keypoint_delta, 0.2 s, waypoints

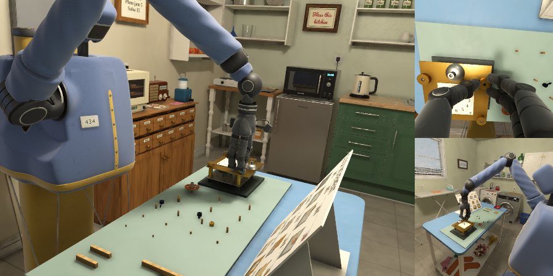R 137 368 1030, -1 100 -1, -45 -1 -90, 12, tips 0 -19 176, 15 15 178, -15 16 178. Base. Camera 472, 2 26 96, 100 -8 0

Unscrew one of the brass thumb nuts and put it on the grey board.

R498501500487500491515501509t500508497i500495498m500496498 B500500500
